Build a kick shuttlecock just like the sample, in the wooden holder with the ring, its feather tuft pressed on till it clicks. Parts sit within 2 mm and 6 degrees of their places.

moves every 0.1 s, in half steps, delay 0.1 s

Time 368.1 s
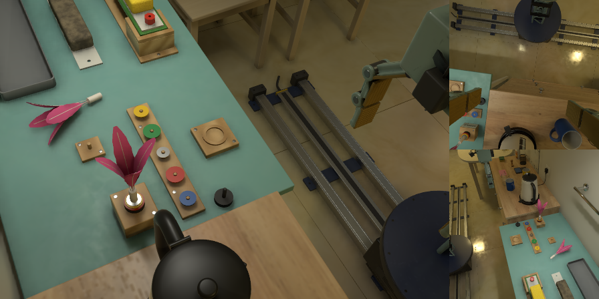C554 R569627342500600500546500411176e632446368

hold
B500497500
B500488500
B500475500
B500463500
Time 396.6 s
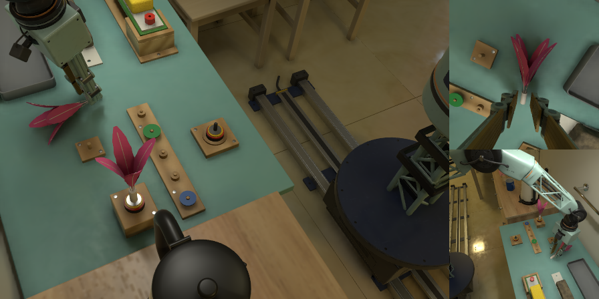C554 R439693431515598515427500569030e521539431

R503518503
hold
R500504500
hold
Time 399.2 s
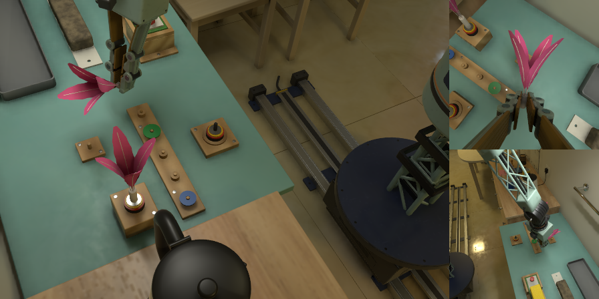C554 R461677426485597480418499557013e540498445

R531498495482494508500
R532496493481494510500
R532496493481492510500
R533498492478492510500
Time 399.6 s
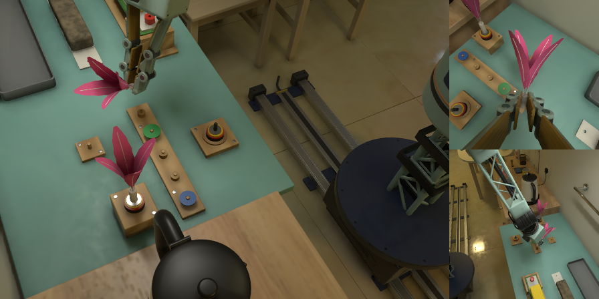C554 R468676425479592468415499553013e542494451

R535500493478492510500
R535500493478492510500
R535500493478490510500
R539502491475490510500
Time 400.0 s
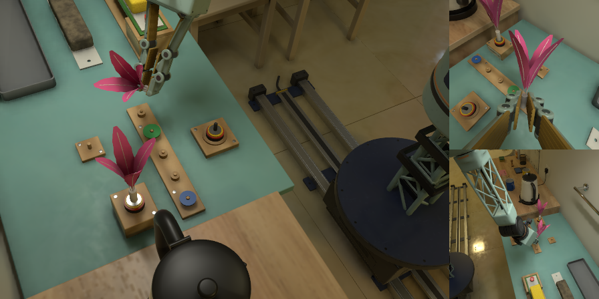C554 R476676423474585455413499549013e542494458

R556502487464486514500
R575504483453482521500
R591506480446482522500
R599508477443480520500
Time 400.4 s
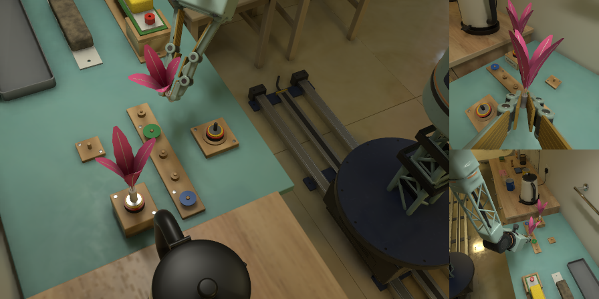C554 R488676421469568434409499541013e539501470

R595510476449482517500
R582514478458484512500
R564516481472488505500
R541518486486492501500
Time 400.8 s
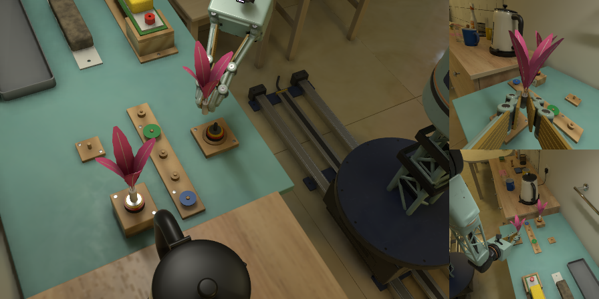C554 R506678416470542414405499532013e531522488

R522514490
R510508495
hold
hold
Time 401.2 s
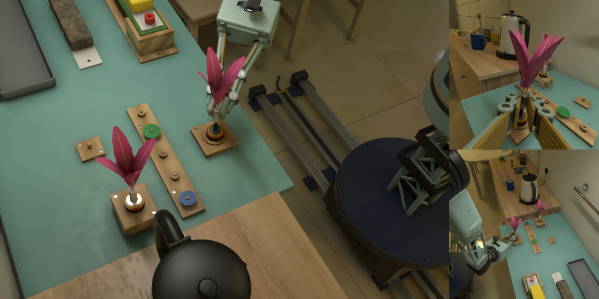C554 R510681415472539412405500530013e528530491

hold
R501506498
R503510497
R500512497
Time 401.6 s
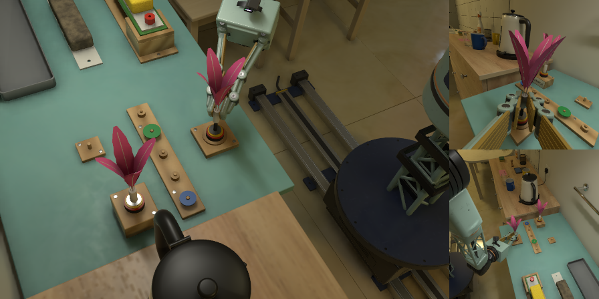C554 R511681414473539412405500530013e528530490

R500512500
R500518500
R500522500
R500524500
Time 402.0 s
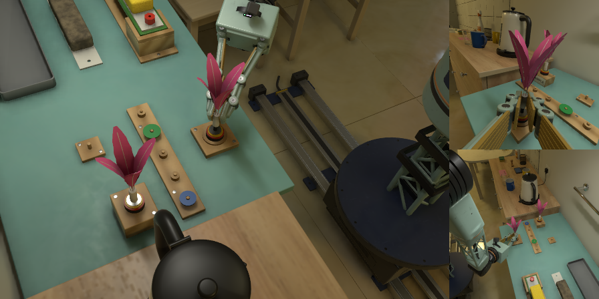C554 R511684414473539412405500530013e527533491

R500524500
R500522500
R501518498
R501522498
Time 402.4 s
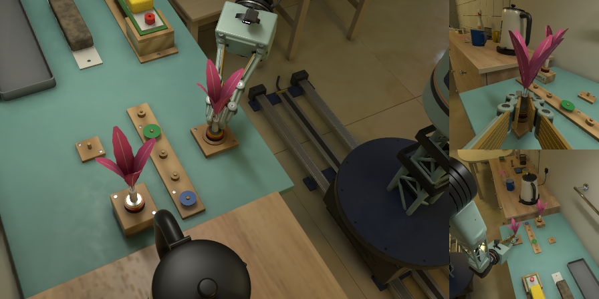C554 R511688414472538412405500530013e525538491

R501526498
hold
R500524497
hold
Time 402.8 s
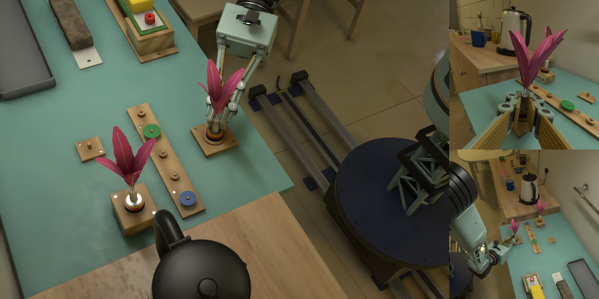C554 R511688414472536411405500530013e524540492

hold
R500514497
R500506497
R498502499
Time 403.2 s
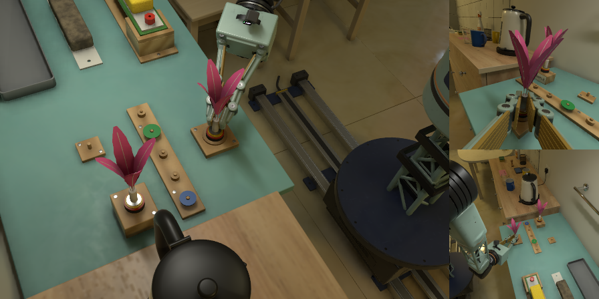C554 R511688414472537411405500530013e525540492

R500502500503500500521
R500502500
hold
hold
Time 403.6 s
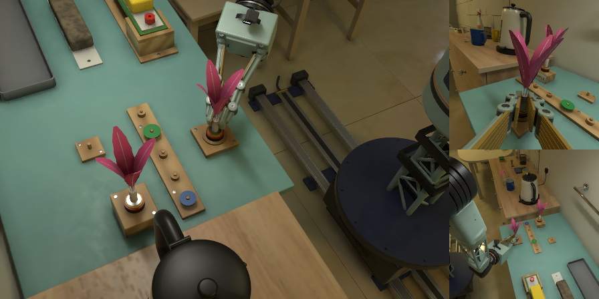C554 R511688414472538412405500530018e525538491

hold
hold
R500498503
R506492518
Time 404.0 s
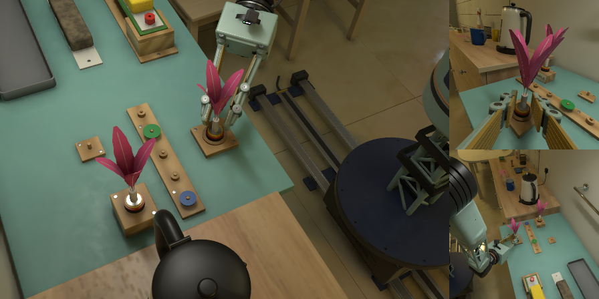C554 R511688414472539412405500530034e525538491

R513484537500500500536
R519472558
R522464569
R524454576
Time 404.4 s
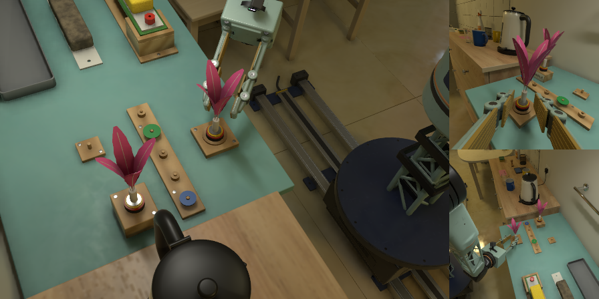C554 R513684423472539412405500531054e528535498

R523450575
R519452564
R515460547
R508476525
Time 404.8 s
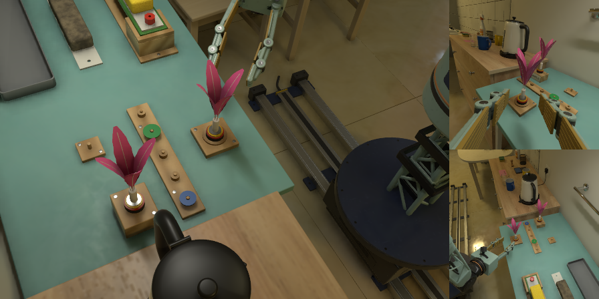C554 R518674438471539412405499531070e538524512

hold
hold
hold
hold
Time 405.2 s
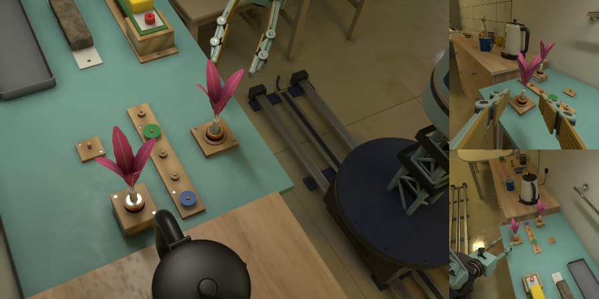C554 R519672439472539412405500530070e541521514

hold
hold
hold
hold
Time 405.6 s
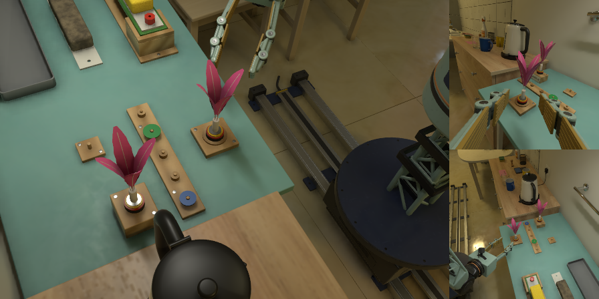C554 R519672439472539412405500530070e541521515

hold
hold
hold
hold
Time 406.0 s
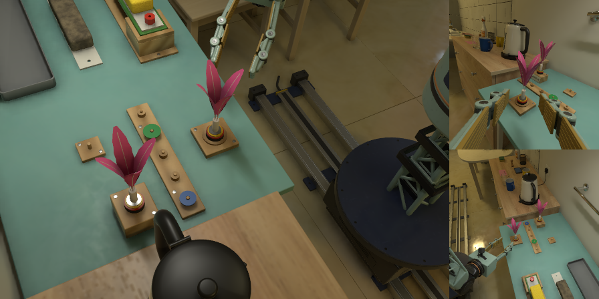C554 R519672439472539412405500530070e541521515

done
